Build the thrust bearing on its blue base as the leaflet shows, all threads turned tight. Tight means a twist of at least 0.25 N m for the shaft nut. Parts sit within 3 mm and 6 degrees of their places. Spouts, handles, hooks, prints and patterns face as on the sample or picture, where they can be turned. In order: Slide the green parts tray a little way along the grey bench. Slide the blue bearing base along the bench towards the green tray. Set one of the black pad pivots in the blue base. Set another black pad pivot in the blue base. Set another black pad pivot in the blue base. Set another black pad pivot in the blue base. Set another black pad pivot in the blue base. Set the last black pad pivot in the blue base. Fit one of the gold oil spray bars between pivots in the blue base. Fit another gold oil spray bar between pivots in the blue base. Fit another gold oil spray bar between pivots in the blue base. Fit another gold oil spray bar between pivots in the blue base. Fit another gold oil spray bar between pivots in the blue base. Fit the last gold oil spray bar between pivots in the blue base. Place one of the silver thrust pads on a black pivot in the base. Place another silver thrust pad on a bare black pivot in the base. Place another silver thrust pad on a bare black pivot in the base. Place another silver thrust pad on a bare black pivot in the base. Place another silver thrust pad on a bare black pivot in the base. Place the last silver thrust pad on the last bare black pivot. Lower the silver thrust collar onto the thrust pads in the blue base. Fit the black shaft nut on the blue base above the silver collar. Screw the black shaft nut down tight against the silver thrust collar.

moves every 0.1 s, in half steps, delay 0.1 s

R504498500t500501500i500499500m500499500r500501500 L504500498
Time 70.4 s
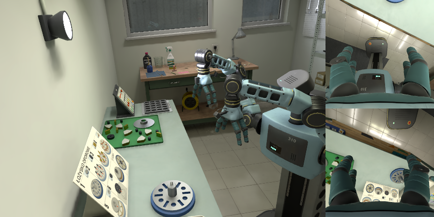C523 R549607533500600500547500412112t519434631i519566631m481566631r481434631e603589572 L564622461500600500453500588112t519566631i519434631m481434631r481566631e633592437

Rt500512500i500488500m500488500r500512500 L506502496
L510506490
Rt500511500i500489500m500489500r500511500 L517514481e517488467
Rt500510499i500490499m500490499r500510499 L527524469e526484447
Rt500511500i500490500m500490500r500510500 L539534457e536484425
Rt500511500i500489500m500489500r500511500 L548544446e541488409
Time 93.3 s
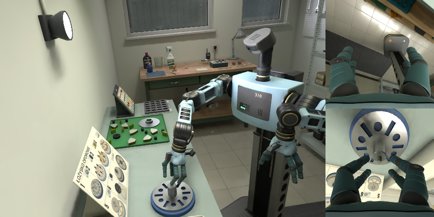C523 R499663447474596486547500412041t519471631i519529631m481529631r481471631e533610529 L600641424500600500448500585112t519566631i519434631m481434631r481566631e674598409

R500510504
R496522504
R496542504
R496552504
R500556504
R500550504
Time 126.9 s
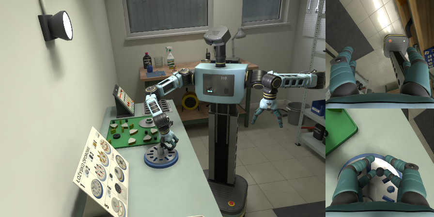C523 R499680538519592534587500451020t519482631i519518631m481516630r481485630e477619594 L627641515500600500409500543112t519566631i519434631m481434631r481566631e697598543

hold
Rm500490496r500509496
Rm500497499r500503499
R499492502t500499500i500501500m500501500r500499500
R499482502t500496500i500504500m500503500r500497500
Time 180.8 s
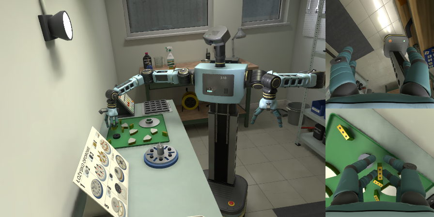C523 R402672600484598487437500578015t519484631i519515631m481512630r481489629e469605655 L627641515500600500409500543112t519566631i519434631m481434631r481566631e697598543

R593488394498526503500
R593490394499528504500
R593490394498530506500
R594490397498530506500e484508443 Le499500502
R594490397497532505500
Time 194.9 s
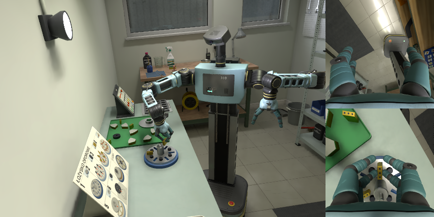C523 R494670543518593531587499451015t519484631i519515631m481512629r481489629e472615602 L627641515500600500409500543112t519566631i519434631m481434631r481566631e697598543

R502516501
R501510503
hold
hold
hold
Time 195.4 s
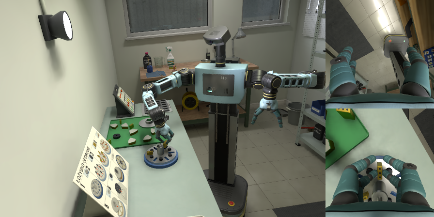C523 R494673543519593531587499451015t519484631i519515631m481512629r481489629e472616602 L627641515500600500409500543112t519566631i519434631m481434631r481566631e697598543

hold
hold
R499500502
R498500503
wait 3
R499504502501500498500
R499508502504502498500
R499512502
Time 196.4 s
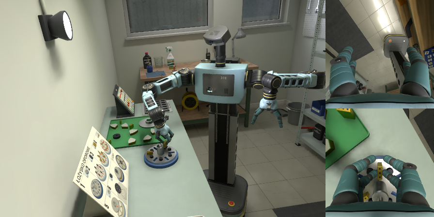C523 R494674543519593531587499451015t519484631i519515631m481512629r481489629e472616602 L627641515500600500409500543112t519566631i519434631m481434631r481566631e697598543

R499510502
R500508500
R498506499494500501500
R501508503487500505500
R503508507480500511500
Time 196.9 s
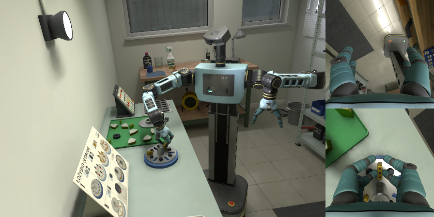C523 R493676543520593531587498450015t519484631i519515631m481512629r481489629e473617601 L627641515500600500409500543112t519566631i519434631m481434631r481566631e697598543

R505510511480500511500
R505510511484500509500
R504510508
R501508506496500502500
hold
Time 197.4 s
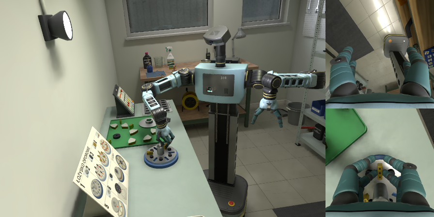C523 R494679544514597520587498450015t519484631i519515631m481512629r481489629e470617607 L627641515500600500409500543112t519566631i519434631m481434631r481566631e697598543

hold
hold
Rm500490496r500510496
R499498502m500497499r500503499
R499492502t500499500i500501500m500501500r500499500
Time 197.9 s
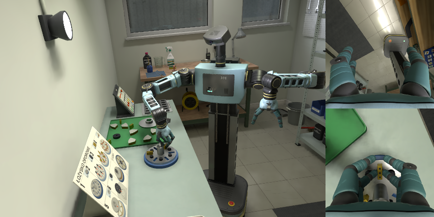C523 R494679544514597520587498450015t519484631i519515631m481512629r481488629e470618607 L627641515500600500409500543112t519566631i519434631m481434631r481566631e697598543

R499482502t500496500i500504500m500503500r500497500
R498464506t500495500i500505500m500504500r500496500
R494452513
R479452534m500502500r500498500
R460462557499500502500m500502501r500497501
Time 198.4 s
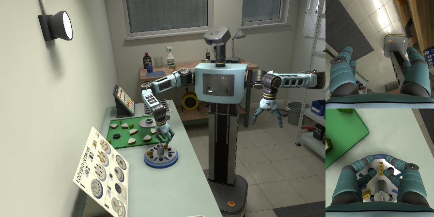C523 R493673545514597520587498450024t519480631i519520631m481516629r481484629e470616608 L627641515500600500409500543112t519566631i519434631m481434631r481566631e697598543

R440476583m500503501r500497501
R429488599r500497502
R424496606r500497501
R423498607502500501500m500502501r500498501
R423498607
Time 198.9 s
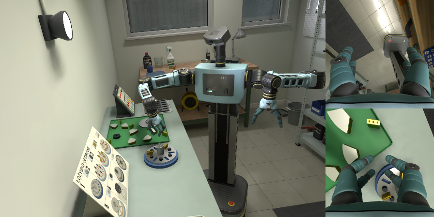C523 R480669563513597519587498450025t519479631i519520631m481519630r481481631e465612627 L627641515500600500409500543112t519566631i519434631m481434631r481566631e697598543

R425498608501500503500
R425498608
R425498608499500502500
R423498607
R423498607501502503500
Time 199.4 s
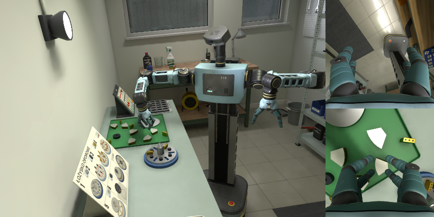C523 R463669586512598518587498450025t519479631i519520631m481520631r481480631e467606650 L627641515500600500409500543112t519566631i519434631m481434631r481566631e697598543

R423500607
R425498608
R425498608499500502500e530486558
R427498605e531488551
R433502597
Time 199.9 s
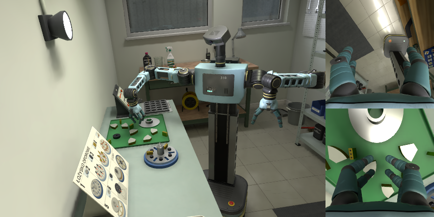C523 R446669610511598517586499449025t519479631i519520631m481520631r481480631e474600665 L627641515500600500409500543112t519566631i519434631m481434631r481566631e697598543

R441508585501500503500
R452514569
R465520551
R480524532
R490526518
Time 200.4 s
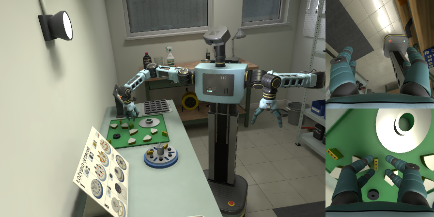C523 R434672626511598517586499449025t519479631i519520631m481520631r481480631e478599671 L627641515500600500409500543112t519566631i519434631m481434631r481566631e697598543

R498520506
R501514503
R502508501
hold
hold
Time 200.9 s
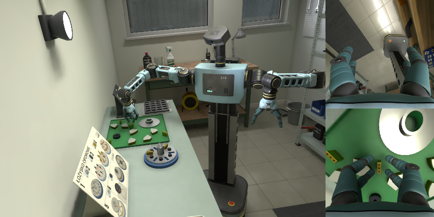C523 R433676627510598517586500449025t519479631i519520631m481520631r481480631e477599671 L627641515500600500409500543112t519566631i519434631m481434631r481566631e697598543

hold
hold
hold
R504498501
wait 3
R501510503500502500500
R499522504499502502500
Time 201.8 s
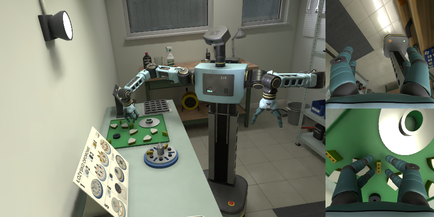C523 R434676627510598517586500449025t519479631i519520631m481520631r481480631e477599671 L627641515500600500409500543112t519566631i519434631m481434631r481566631e697598543

R499532504
R502532504
R503526502
R503518499
hold
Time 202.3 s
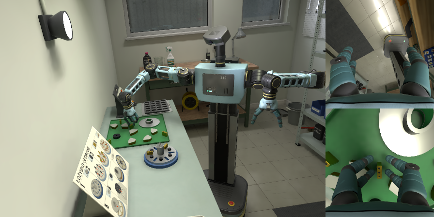C523 R433682627510598517586500449025t519479631i519520631m481520631r481480631e477599670 L627641515500600500409500543112t519566631i519434631m481434631r481566631e697598543

hold
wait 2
Rt500505500i500495500m500489499r500510499
Rm500486495r500514495
Rm500486495r500514495
Rm500486494r500514494
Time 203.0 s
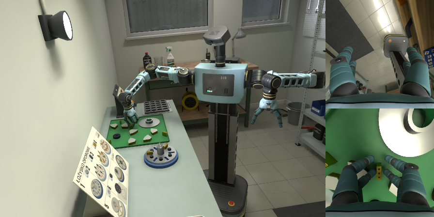C523 R433683627510598517586500449019t519483631i519517631m481513630r481486630e476599669 L627641515500600500409500543112t519566631i519434631m481434631r481566631e697598543

Rm500486494r500514494
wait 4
R502492501
R502482501
R502466501
R504454498
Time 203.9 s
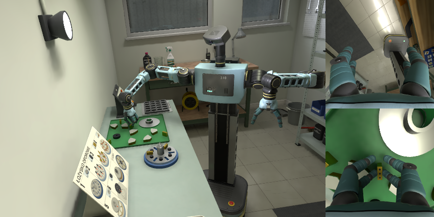C523 R433682627510598517586500449015t519484631i519515631m481511629r481488629e477599670 L627641515500600500409500543112t519566631i519434631m481434631r481566631e697598543

R516446477501492498500
R531448448502482497500
R545460414504470498500
R557474391504462498500
R562484380505458496500
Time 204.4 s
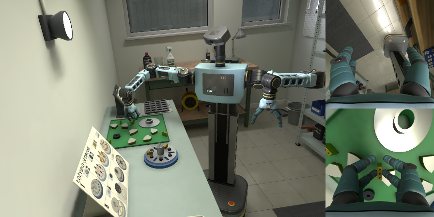C523 R437672620509598519590500456015t519484631i519515631m481511629r481488629e476599669 L627641515500600500409500543112t519566631i519434631m481434631r481566631e697598543

R566488378505454496500
R565490379505454496500
R563492381504452498500
R561492381505452496500
R559490383506452499500e477530389
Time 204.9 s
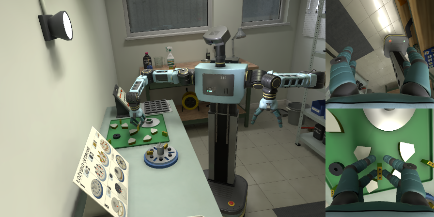C523 R450670593504597525599499489015t519484631i519515631m481511629r481488629e468605653 L627641515500600500409500543112t519566631i519434631m481434631r481566631e697598543

R561490381506452499500e485524382
R562490380506452499500e494518376
R563492378506454499500
R564492379504456501500
R560496389503460502500
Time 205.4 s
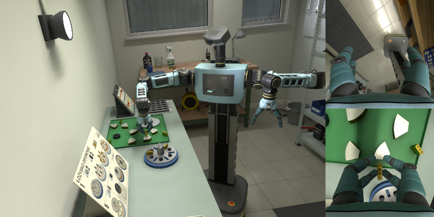C523 R463668567495595530597497525015t519484631i519515631m481511629r481488629e465611627 L627641515500600500409500543112t519566631i519434631m481434631r481566631e697598543

R554500401503466502500
R543508420502474501500
R532514440502482501500
R521522463500488500500
R510526482
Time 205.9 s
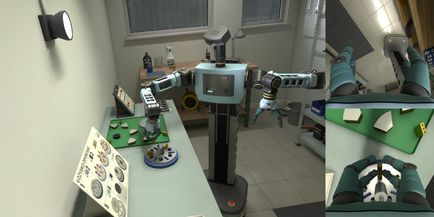C523 R474669546487594531588497547015t519484631i519515631m481511629r481488629e471614605 L627641515500600500409500543112t519566631i519434631m481434631r481566631e697598543

R503522495
R500516500497498501500
R501508503
R501504503
R501502503500500500500
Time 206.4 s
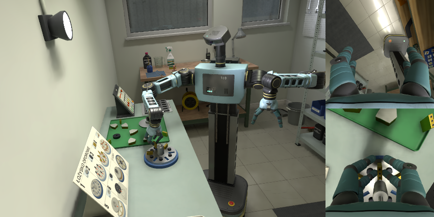C523 R475673543485594530586497550015t519484631i519515631m481511629r481488629e472615602 L627641515500600500409500543112t519566631i519434631m481434631r481566631e697598543

hold
hold
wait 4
R498498503
hold
hold
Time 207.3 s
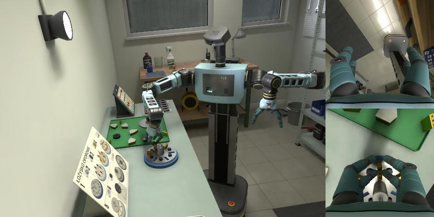C523 R475674543485594531586497550015t519484631i519515631m481511629r481488629e472615602 L627641515500600500409500543112t519566631i519434631m481434631r481566631e697598543

hold
R502504501502500501500
R502510501
R502512501503498502500
R502512501501498503500
R503508499497500501500
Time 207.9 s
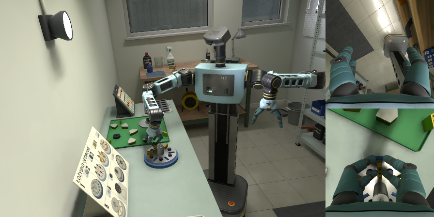C523 R475675543485594532586497550015t519484631i519515631m481511629r481488629e472616602 L627641515500600500409500543112t519566631i519434631m481434631r481566631e697598543

R503506499494500498500
R501506503489500492500
R497508508481500489500
R496510509481500489500
R496510509484500491500
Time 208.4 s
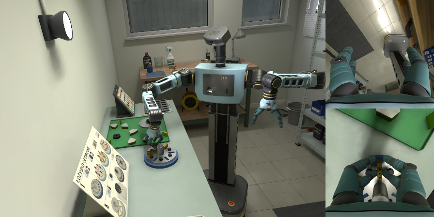C523 R475677543487596526586498551015t519484631i519515631m481511629r481488629e471617604 L627641515500600500409500543112t519566631i519434631m481434631r481566631e697598543

R497510508490500493500
R499508504
hold
R501502503
hold
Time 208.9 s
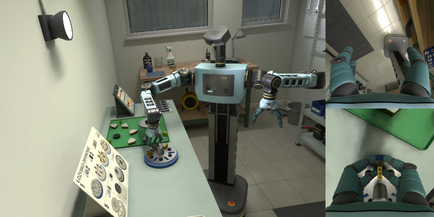C523 R474679544492598519586497551015t519484631i519515631m481511629r481488629e470617609 L627641515500600500409500542112t519566631i519434631m481434631r481566631e697598543

hold
hold
Rm500493497r500507497
Rm500501500r500501500
R501490503t500498500i500502500m500502500r500498500
R501480503t500495500i500505500m500504500r500496500
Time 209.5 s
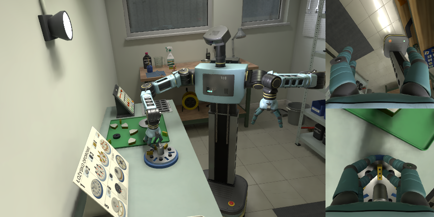C523 R474679544492598519586497551015t519484631i519515631m481512629r481488629e470617609 L627641515500600500409500543112t519566631i519434631m481434631r481566631e697598543

R498464506
R494452513500502500500
R478454536500504500500m500503501r500497501
R462462561500506500500m500503501r500497501
R446476589500508500500m500503501r500497501
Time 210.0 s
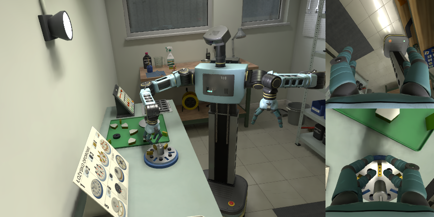C523 R473672546492598519586498550024t519479631i519520631m481516630r481484629e468615612 L627641515500600500409500543112t519566631i519434631m481434631r481566631e697598543

R437486605500510500500m500503501r500497501
R431494613500512500500
R430498612502512501500
R430500612502512501500
R431498613502512501500
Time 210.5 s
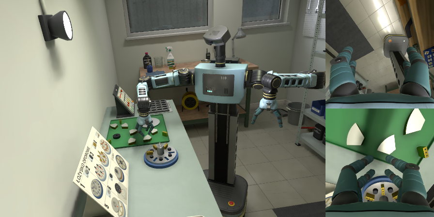C523 R460669567493598519590498544025t519479631i519520631m481519631r481481631e465611633 L627641515500600500409500543112t519566631i519434631m481434631r481566631e697598543

R431498613500512500500
R430498615500514500500
R430498615500514500500
R431498613502514501500
R431496613501514503500
